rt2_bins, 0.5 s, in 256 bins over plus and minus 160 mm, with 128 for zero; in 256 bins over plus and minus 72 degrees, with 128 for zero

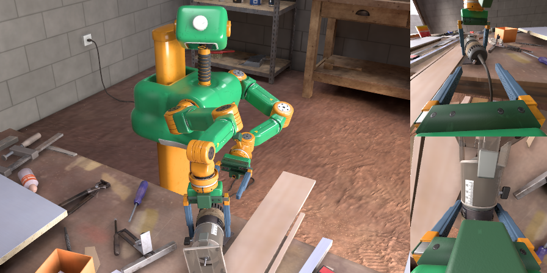R 340 -433 34, 11 -1 -99, -89 -45 -9, 80. L 291 -281 47, 19 -97 -15, -98 -20 3, 80. Camera 780 -1140 772, -47 74 -49, 84 54 -1

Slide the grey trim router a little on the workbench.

0 128 128 126 128 128 128 128 128 128 128 128 128 128 0
